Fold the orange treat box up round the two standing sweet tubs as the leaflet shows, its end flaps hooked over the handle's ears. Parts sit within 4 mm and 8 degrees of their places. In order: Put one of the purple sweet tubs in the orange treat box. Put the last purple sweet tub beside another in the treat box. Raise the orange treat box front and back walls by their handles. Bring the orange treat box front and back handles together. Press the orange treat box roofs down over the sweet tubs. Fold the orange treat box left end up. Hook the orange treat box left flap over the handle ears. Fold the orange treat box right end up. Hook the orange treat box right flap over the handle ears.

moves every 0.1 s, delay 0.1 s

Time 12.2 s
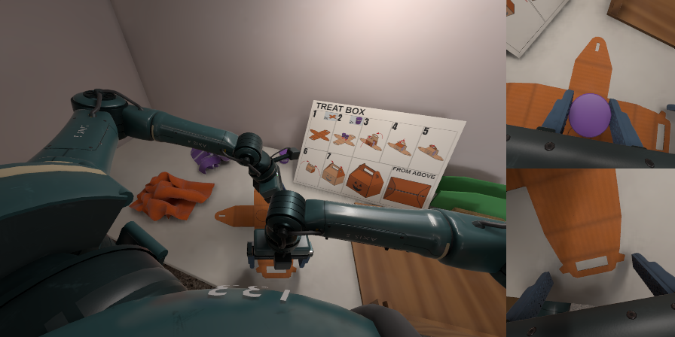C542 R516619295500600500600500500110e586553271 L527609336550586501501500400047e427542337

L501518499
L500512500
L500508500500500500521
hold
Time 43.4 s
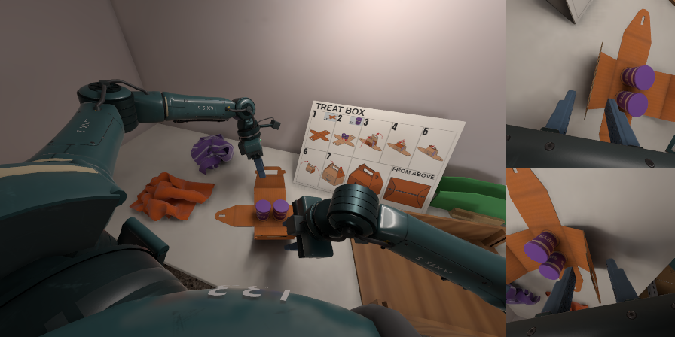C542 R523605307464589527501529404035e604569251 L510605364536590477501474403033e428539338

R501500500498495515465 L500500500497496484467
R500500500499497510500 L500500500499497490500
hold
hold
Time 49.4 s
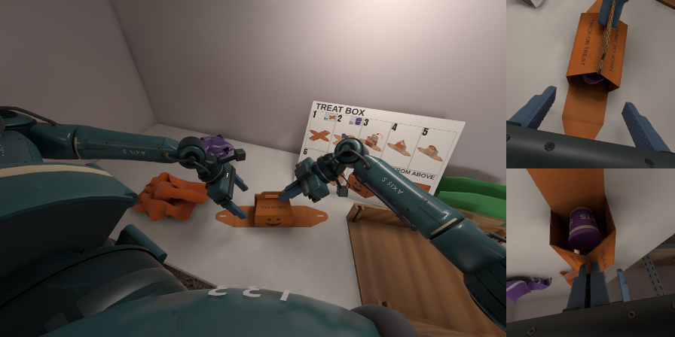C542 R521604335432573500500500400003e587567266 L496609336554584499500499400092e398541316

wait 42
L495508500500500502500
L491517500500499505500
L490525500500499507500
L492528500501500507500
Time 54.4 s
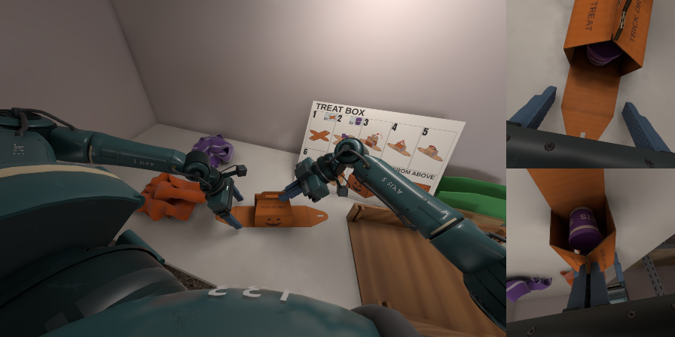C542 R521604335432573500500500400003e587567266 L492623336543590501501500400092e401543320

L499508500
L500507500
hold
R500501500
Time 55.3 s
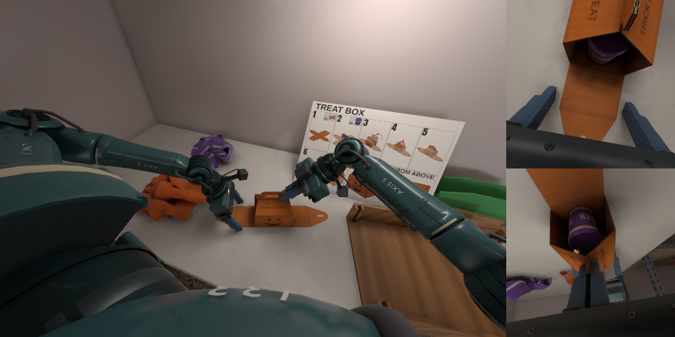C542 R521603335432573500500500400003e587567266 L492626337543590501501500400092e402543321

hold
hold
L500503500500500501495
hold
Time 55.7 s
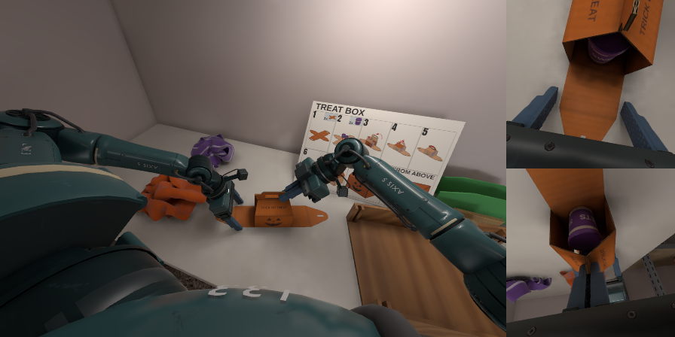C542 R521603335432573500500500400003e587567266 L492626336543590501501500400085e402543321

L500503500500500500495
hold
L500503500500500500495
hold
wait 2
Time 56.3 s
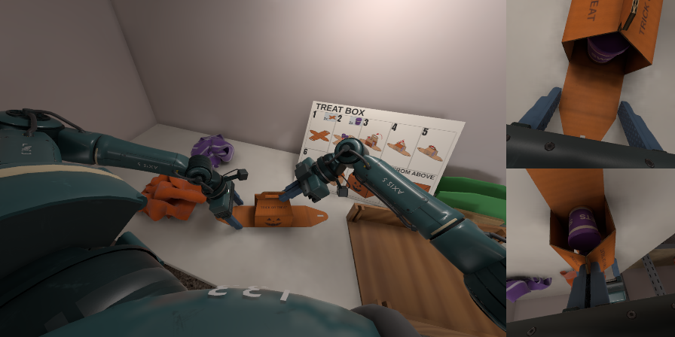C542 R521603335432573500500500400003e587567266 L492626336543590501501500400079e402543321

hold
L501496500
L502489500
L505483500
L507481501
L510483501
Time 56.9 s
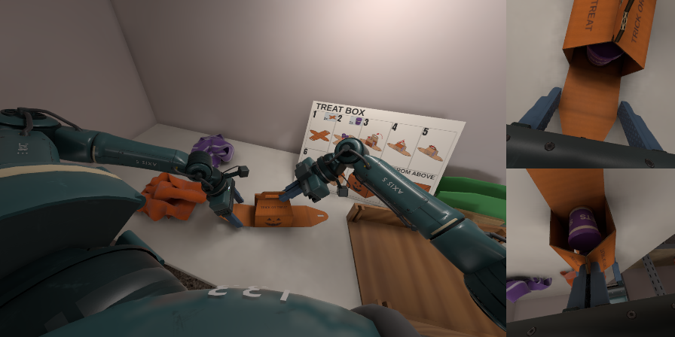C542 R521603335432573500500500400003e587567266 L492622336542591501501500400079e402543320

L512484501e506495507
L514487500
L513490500500500500513
L508495500
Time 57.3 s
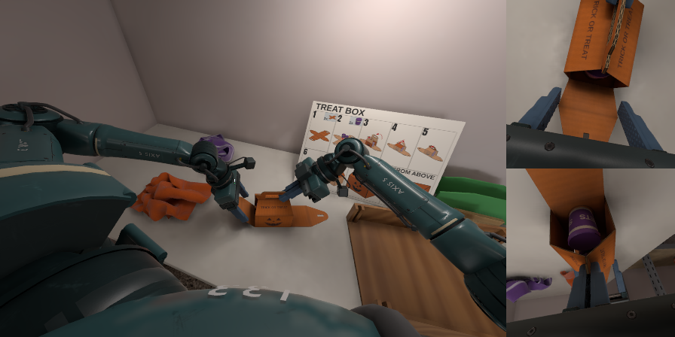C542 R521604335432573500500500400003e587567266 L497615336542591501501500400079e404541323

hold
L500500500
L500500500
hold
hold
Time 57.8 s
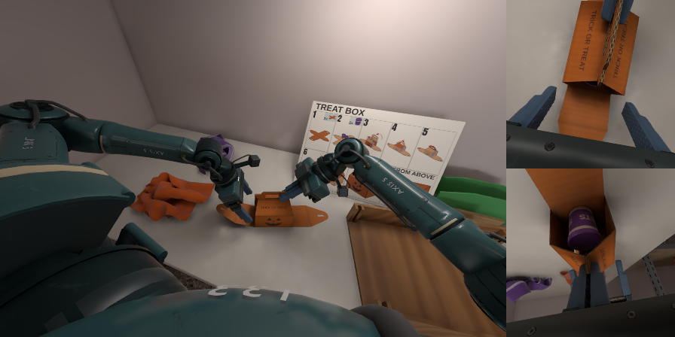C542 R521604335432573500500500400003e587567266 L499613336542591501501500400092e405541324

L491496500500500499460
L480491500500500498460
L466488499500501496460
R500500499 L456488499500501495460
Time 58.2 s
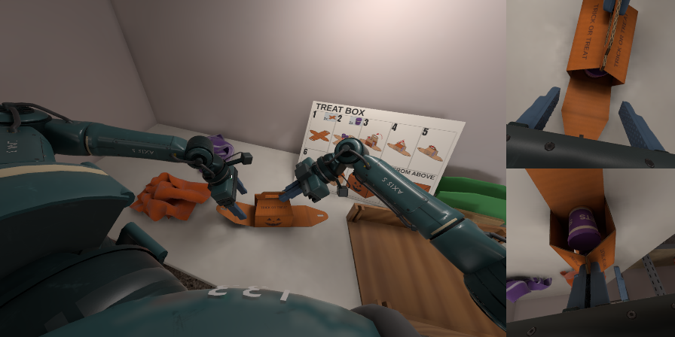C542 R521604335432573500500500400003e587567266 L494611336544590501501500400078e401541320

L450492499500500494460e463500443
L451499499500500494460e471503444
L461513500500500495461e482502460
L475525500500501495500e493499482
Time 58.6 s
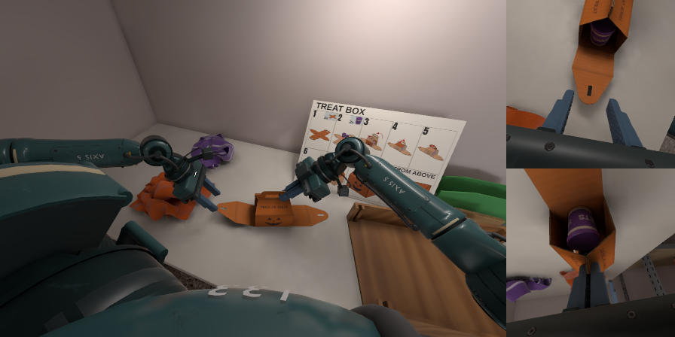C542 R521603335432573500500500400003e588566266 L473608336552586501501501400042e386540297

L492530500500501496500e502501502
L506526500500500497500
L516509501500500497500
L520493500500500497500
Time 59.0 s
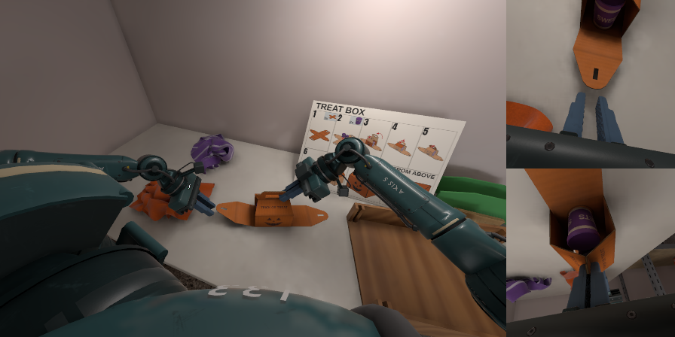C542 R521603335432573500500500400003e588567266 L471620336557582501500501400016e385540295

L522481500500500496500
L523476500500500495500
L527474500500500493500
L531476500500500492500
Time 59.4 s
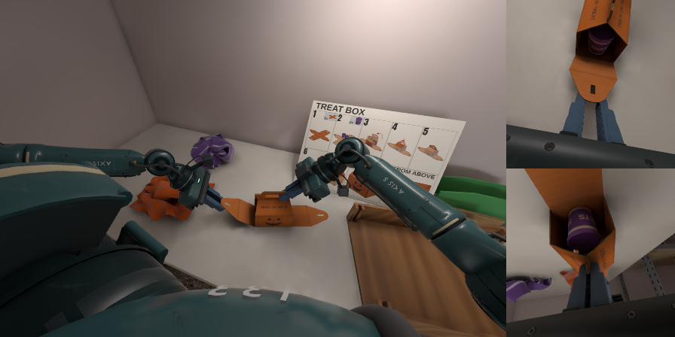C542 R521603335432573500500500400003e588567266 L480611336562578501500501400016e387540299

L533480501500500492500
L532484501500500494500
L528490500500500496500
L524494500500500497500
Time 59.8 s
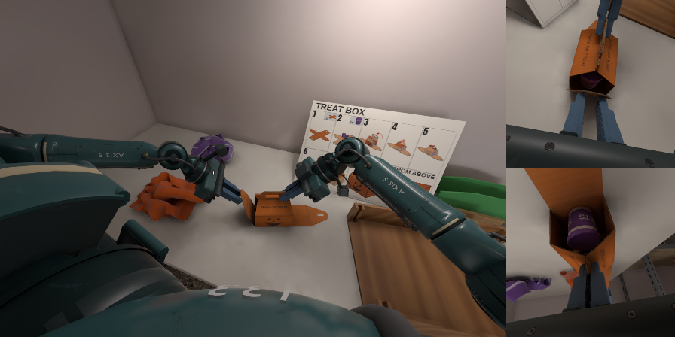C542 R521603335432573500500500400003e587567266 L494603336569572501500501400016e390540306

L519497500
L514500500
L511501500
L509500500
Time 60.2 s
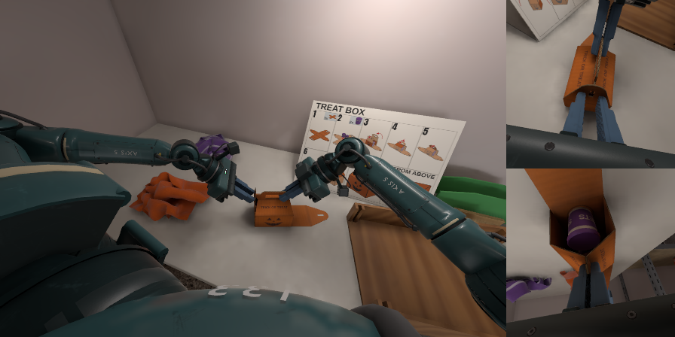C542 R521603335432573500500500400003e587567266 L502602336571570501500500400016e395540312

L507500501
L507500501
hold
L502500500
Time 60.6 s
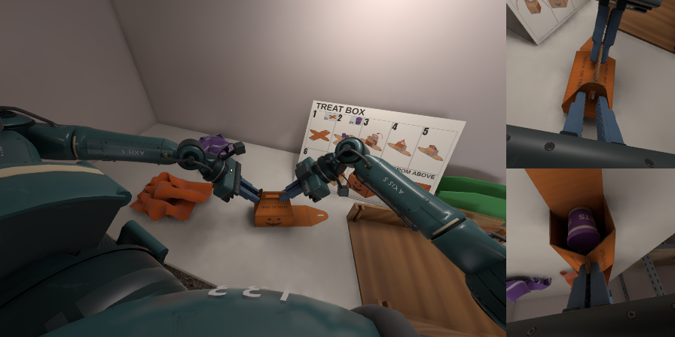C542 R522603335432573500500500400003e588567266 L505602336571570501501500400016e397540316

R499501500
hold
R499501500500500500511
hold
hold
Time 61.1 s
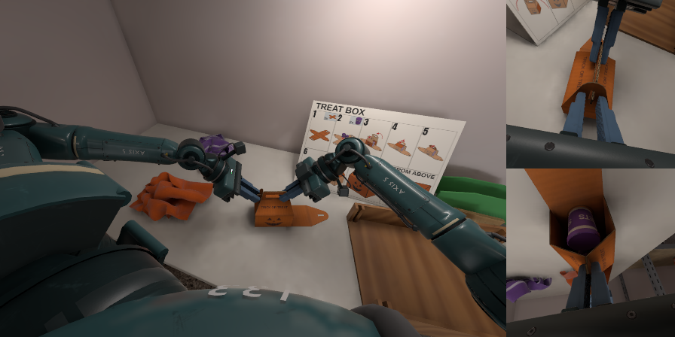C542 R521603335432573500500500400009e588567266 L505602336571570501501501400016e397540316

hold
R501499500500500499540
R507499500500500498540
R513498501500500497540
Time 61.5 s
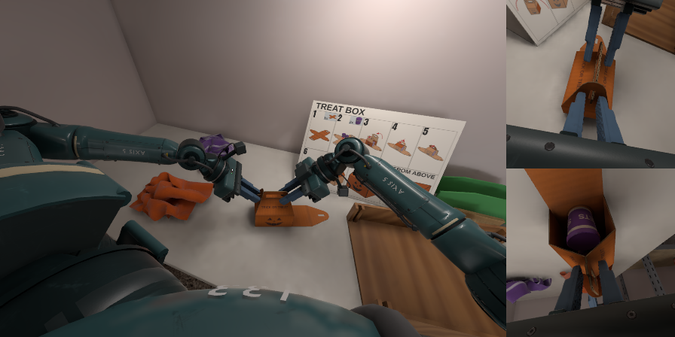C542 R522603335432574500500500400027e587566266 L505602336571570501500500400016e398540316

R518498501500500496540
R519498500500500495540
R520501500500500494540
R519503500500500494533
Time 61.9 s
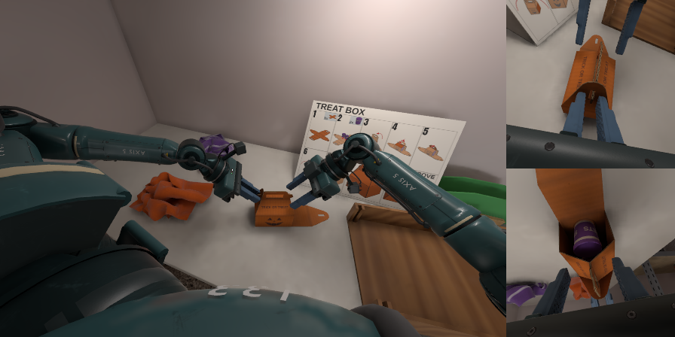C542 R529602335437578500500500400063e590564265 L505602336571570501500500400016e398540316

R516507500500500495500
R512510500500500495500
R509512500500500495500
R507511501500500496500
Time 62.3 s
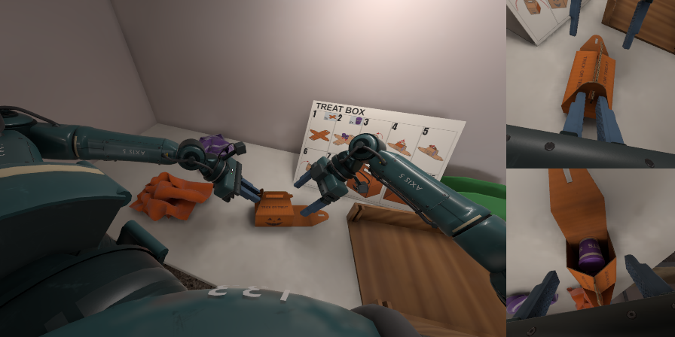C542 R535606335444583500500500400092e592563264 L505602336571570501500500400016e398540316

R504507501
hold
hold
hold
R505508499500500498500
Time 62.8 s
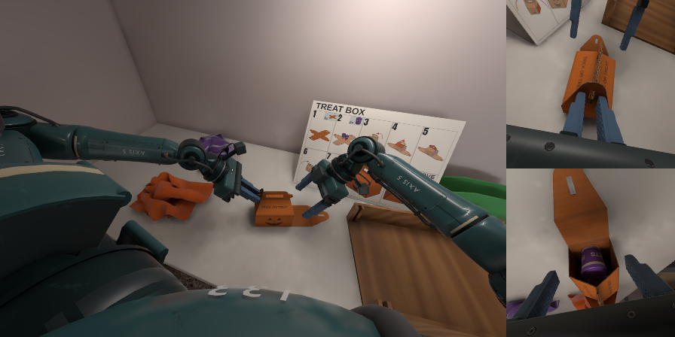C542 R537608335446584500500500400092e592563265 L505602336571570501500500400016e398540316

R510517499500500495500
R512525500500500493500
R511528500500500492500
R507526500500501493500
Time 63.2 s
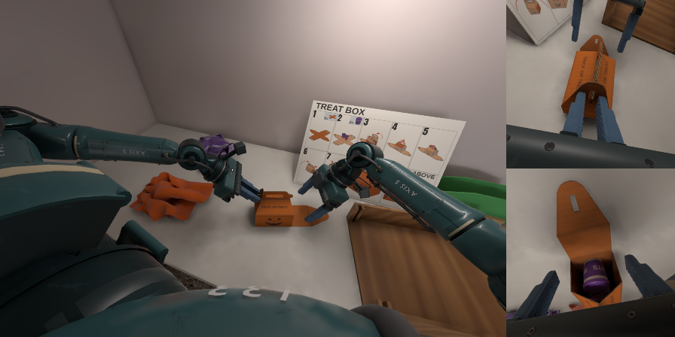C542 R540615335451587500500500400092e592564264 L505602336571570501500500400016e398540316

R502520500500501495500
R500514500
R500510500
R500508500
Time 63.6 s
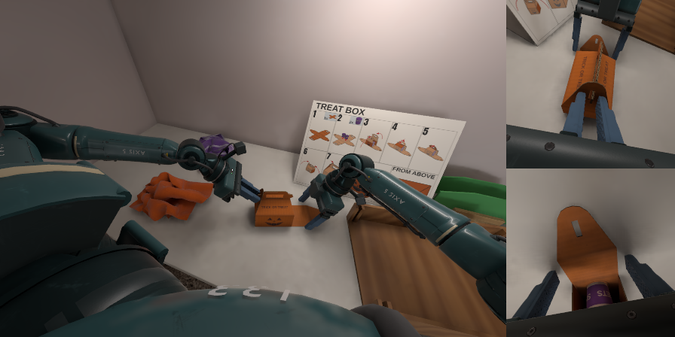C542 R542624335458591500499500400092e590566264 L505602336571570501500500400016e398540316

R500506500
R500505500
hold
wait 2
R500503500500500500495
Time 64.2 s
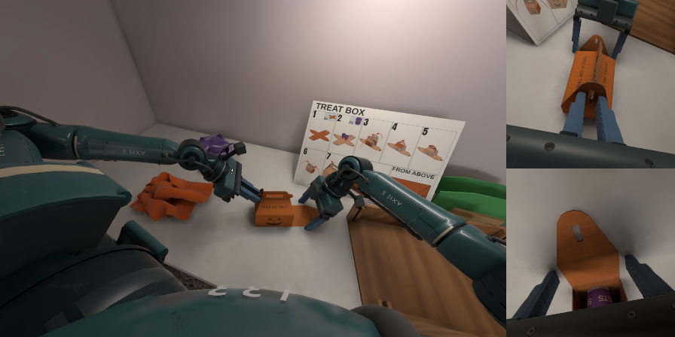C542 R542625335457590500499500400092e589567265 L505602336571570501500500400016e398540316

hold
hold
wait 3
R500503500500500499495
hold
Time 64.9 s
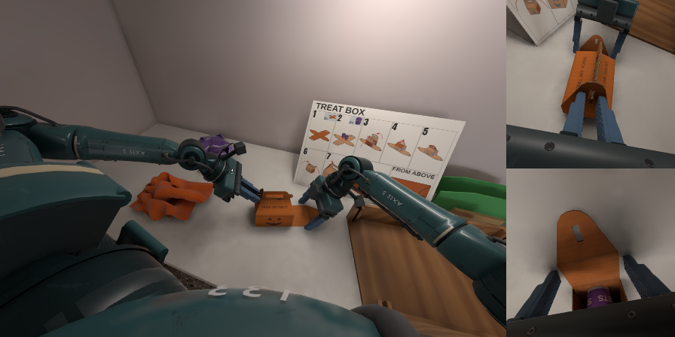C542 R542625335457590500499500400087e589567265 L505602336571570501500501400016e398540316

R500503500500500500495
hold
R500503500500500500495
hold
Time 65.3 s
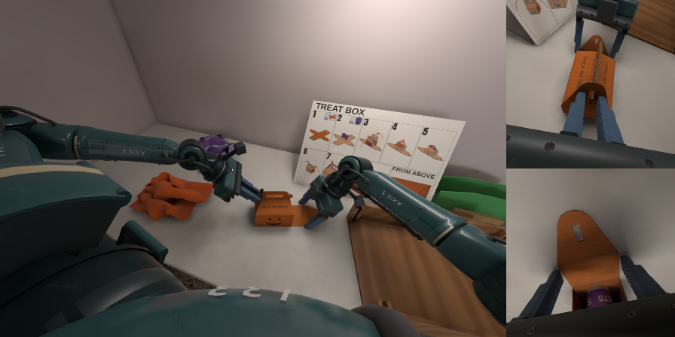C542 R542625335458591500499500400080e589567265 L505602336571570501500501400016e398540316

hold
hold
R499496500500500500495
R498489500
R495483500
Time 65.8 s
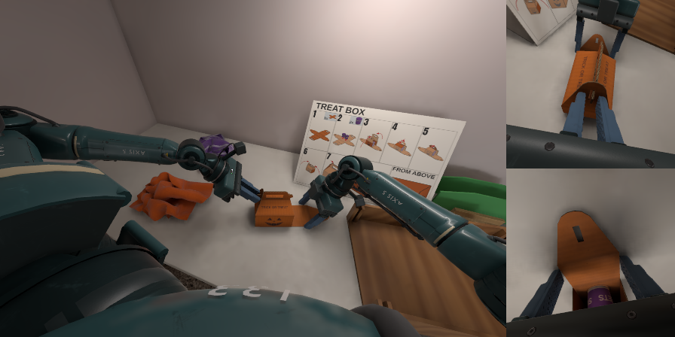C542 R542623335458591500499500400079e590566264 L505602336571570501500500400016e397540316

R493481500
R490482500
R488484500
R486487500
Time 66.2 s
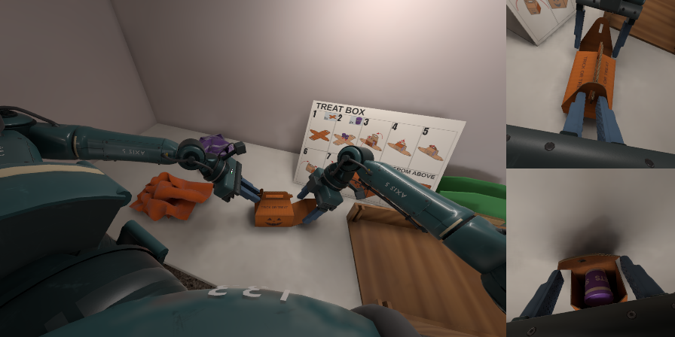C542 R539617335458591500499500400079e590563265 L505602336571570501500500400016e397540316

R487490500500500501513
R492494500
R497498500
hold
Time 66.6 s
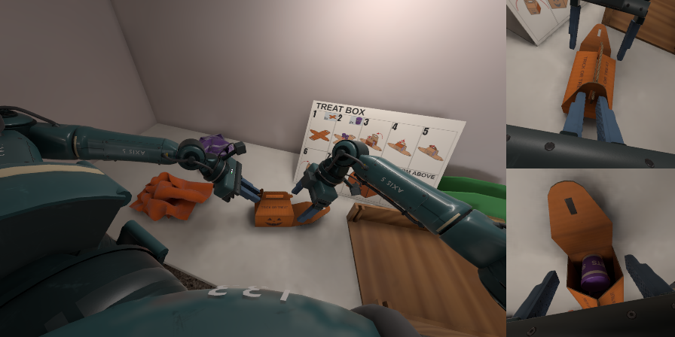C542 R534613335458591500499500400092e589561267 L505602336571570501500500400016e398540316

hold
hold
R509496500499500499460
R519492500498499499460
R533488500497499500460
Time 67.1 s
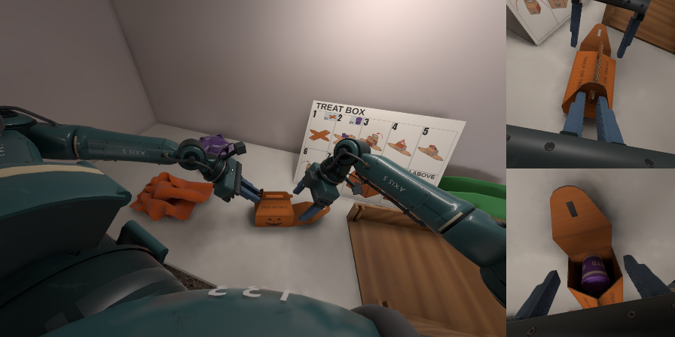C542 R537612335458591499500499400084e589561267 L505602336571570501500500400016e398540316

R545488500496500499460
R551491500496500499460
R550497500496500499460
R541509500497500499463
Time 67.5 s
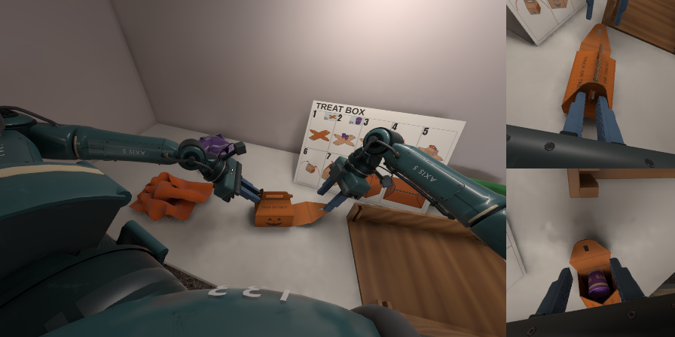C542 R556608335459591494500494400048e594557265 L505602336571570501500500400016e398540316

R528522500498500498500
R512529500499500500500
R498528500500500504500
R489518500500500507500
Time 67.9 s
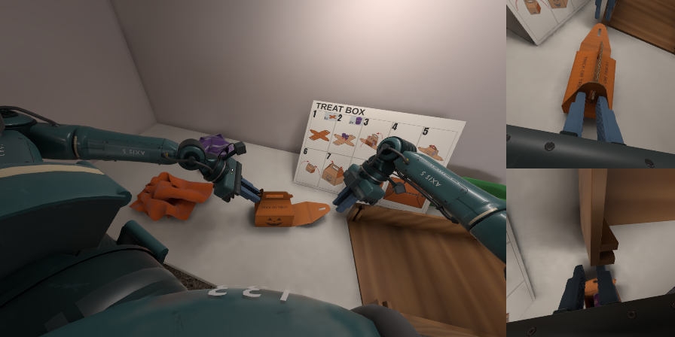C542 R565617335459591492500491400016e594558265 L505602336571570501500500400016e398540316

R486506500500501509500
R485493500501501510500
R484485500501501511500
R480478501502501511500
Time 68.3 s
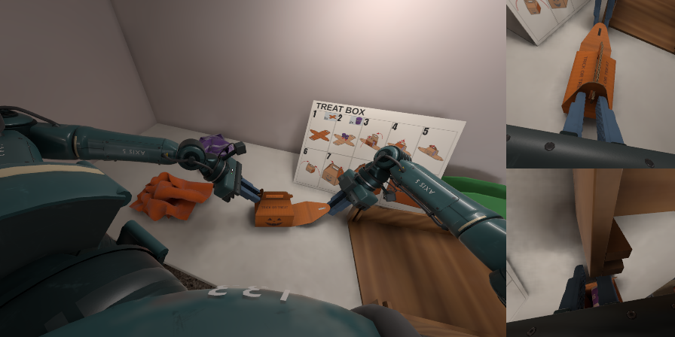C542 R559618335446584493500492400016e592562265 L505602336571570501500500400016e398540316

R476475500503501510500
R471476500504501509500
R468478500504500508500
R468483500504500507500
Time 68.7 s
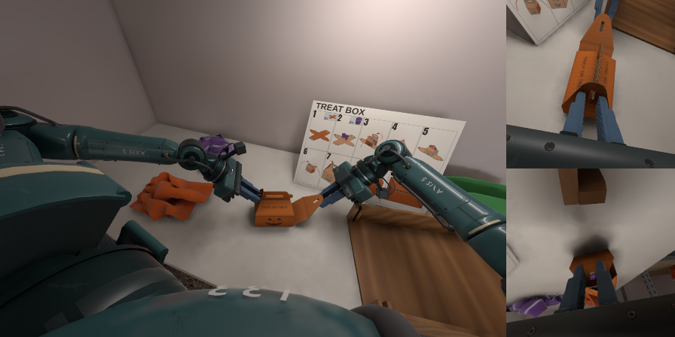C542 R548608335435576497500497400016e595564262 L505602336571570501500500400016e398540316

R470487500503500506500
R474492500
R478495501500500502500
R483498500
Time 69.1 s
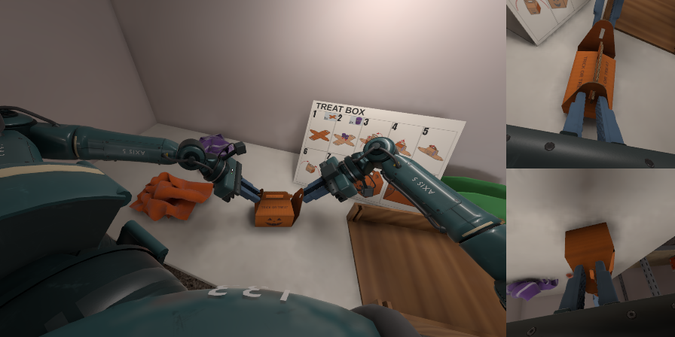C542 R536602335430572500500500400016e594565262 L505602336571570501500500400016e398540316

R487500500
R489501500
R491501500
R493500500
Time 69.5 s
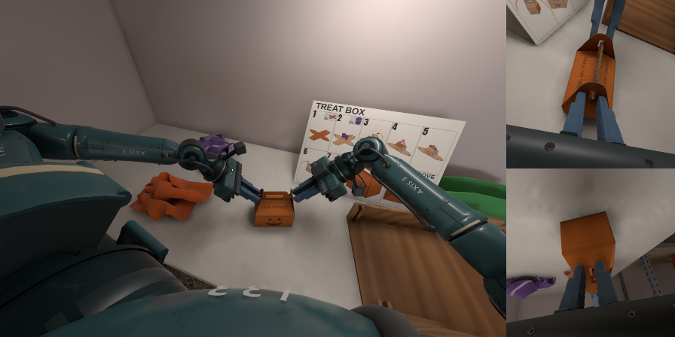C542 R531602335430571500500500400016e591566264 L505602336571570501500500400016e398540316

R494500500
R495500500
hold
hold
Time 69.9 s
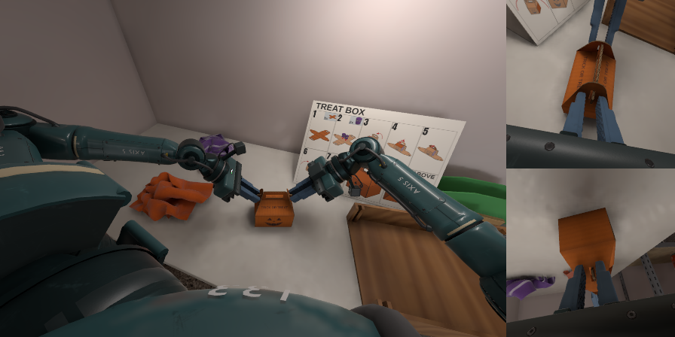C542 R529602335430571500500500400016e591566264 L505602336571570501500500400016e397540316

R506497500500500499500 L492497500500500501500
R516492500500500497500 L483493500500500503500
R526486500501500495500 L475487499500500505500
R531481500500500495540 L470482499500500506540
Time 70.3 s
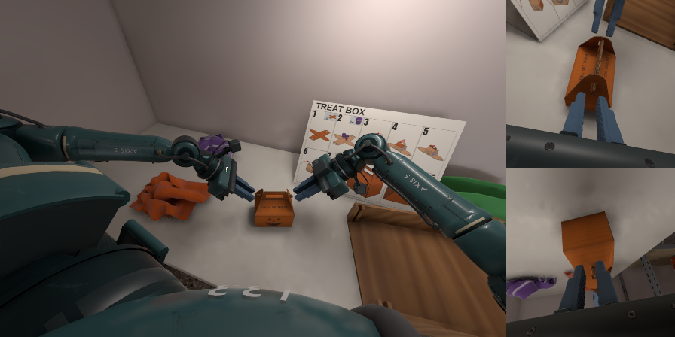C542 R533600335432573500500500400016e592564264 L500600336569572501501501400016e395540313

R536475500500500494540 L465476500500500507540
R538472500500500493540 L463473500500500507540e483506467
R531476500500500493540 L469477499500500506540e489508475
R521484500500500495540 L479484499500500505540
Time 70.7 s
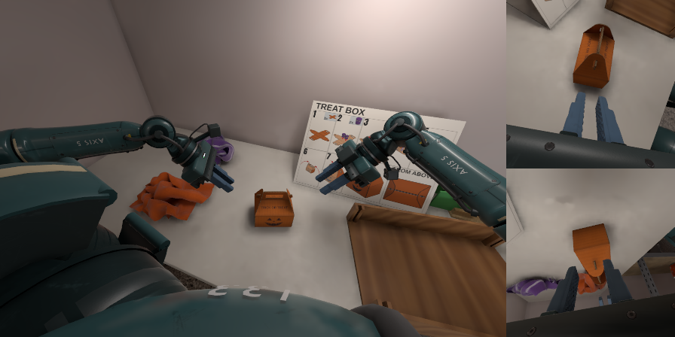C542 R549589335439579500500500400040e598556262 L485590336562579501501501400016e387541300

R511493500500500498540 L489492500500500503540
R504498500500500500540 L497497500500501501540
R500500500500500500540 L500500500499501500540
R500500500499500500539 L500501501499500500540
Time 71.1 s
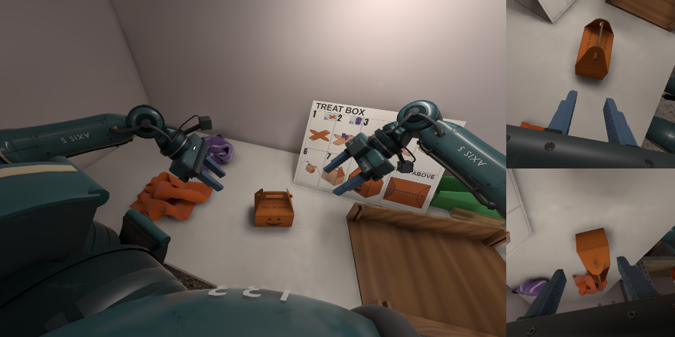C542 R553586335441581500500500400076e600553262 L481586336559581501500501400042e385542295

L500501500500500500540
L500500500500500500540
L500500500500500500540
L500500500500500500536
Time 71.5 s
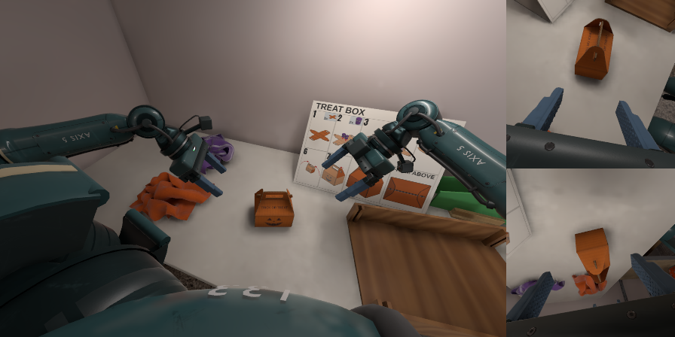C542 R553586335441581500500500400110e600552262 L481587336559581500500500400078e385542296

L500500500
hold
hold
hold
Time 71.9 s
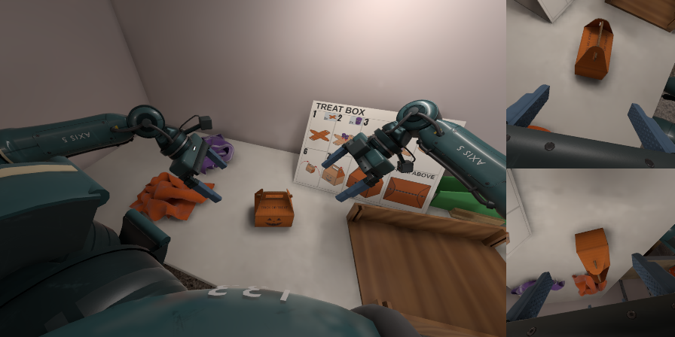C542 R553586335441581500500500400110e599552262 L481587336559581500500500400110e385542296

hold
hold
hold
hold
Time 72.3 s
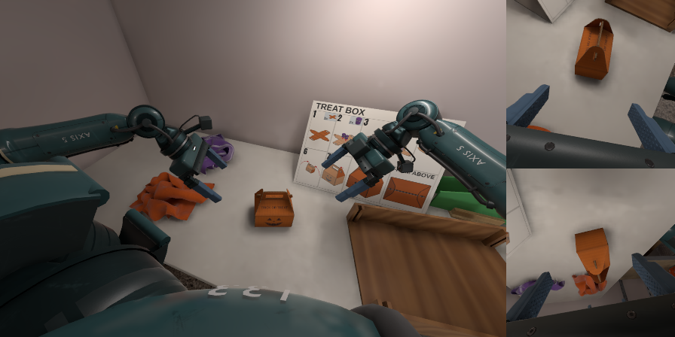C542 R553586335441581500500500400110e599552262 L481587336559581500500500400110e385542296

hold
hold
hold
hold
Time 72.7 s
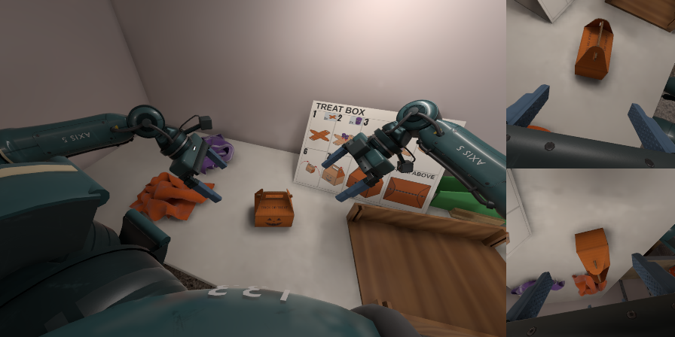C542 R553586335441581500500500400110e599552262 L481587336559581500500500400110e385542296

done
